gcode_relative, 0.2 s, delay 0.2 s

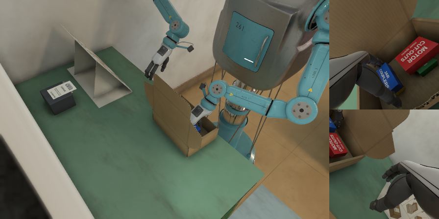R 418 -219 153, 12 -19 -98, 97 21 8, 70, tips 15 4 125, 21 89 126, 4 89 126. L 446 67 46, 0 0 -100, -100 2 0, 96, tips 16 9 124, 21 -105 124, 4 -102 126. Base. Camera 915 481 849, -42 -53 -74, -80 60 2

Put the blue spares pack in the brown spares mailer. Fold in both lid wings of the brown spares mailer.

T1 G91 G1 X0.0 Y0.0 Z0.0 A0.0 B0.0 C0.0 S70.0
T2 G91 G1 X-0.1 Y0.0 Z17.9 A0.0 B0.0 C0.0 S95.5
T2 M100 (index) 0.0 1.8 1.3
